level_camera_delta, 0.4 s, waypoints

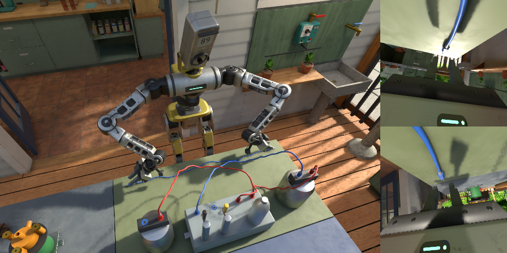R -310 969 556, -74 64 -22, 29 0 -96, 27. L 454 968 781, 73 64 22, -28 0 96, 27. Base. Camera 1016, -1 72 70, 100 1 0

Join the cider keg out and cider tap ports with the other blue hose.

R501529500500500500500 L500532499 B500500500
